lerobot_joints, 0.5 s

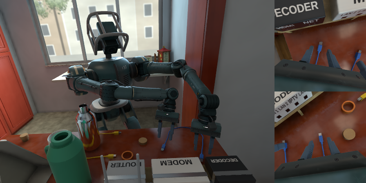R joints 91 -19 -103 56 -109 99 127, 506 79 56, 33 -43 -84, -79 -61 0, 45. L joints 100 18 -124 48 -53 62 -34, 652 167 50, 15 -21 -97, -81 -59 1, 45. Torso joints 268. Base. Camera 972 -292 533, -83 42 -37, 48 88 -6
{"right_j1.pos": 90.6, "right_j2.pos": -18.7, "right_j3.pos": -102.7, "right_j4.pos": 56.3, "right_j5.pos": -108.6, "right_j6.pos": 99.5, "right_j7.pos": 126.9, "right_grip.pos": 41, "left_j1.pos": 99.7, "left_j2.pos": 18.2, "left_j3.pos": -124.0, "left_j4.pos": 48.3, "left_j5.pos": -52.6, "left_j6.pos": 61.8, "left_j7.pos": -33.8, "left_grip.pos": 41, "t1.pos": 268.2, "forward.pos": 0.0, "left.pos": 0.0, "turn_left.pos": 0.0}

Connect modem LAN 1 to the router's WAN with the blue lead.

{"right_j1.pos": 87.5, "right_j2.pos": -17.8, "right_j3.pos": -104.6, "right_j4.pos": 54.6, "right_j5.pos": -109.8, "right_j6.pos": 96.6, "right_j7.pos": 126.6, "right_grip.pos": 30, "left_j1.pos": 97.0, "left_j2.pos": 17.5, "left_j3.pos": -124.2, "left_j4.pos": 47.1, "left_j5.pos": -53.5, "left_j6.pos": 59.6, "left_j7.pos": -34.2, "left_grip.pos": 30, "t1.pos": 268.2, "forward.pos": 0.0, "left.pos": 0.0, "turn_left.pos": 0.0}
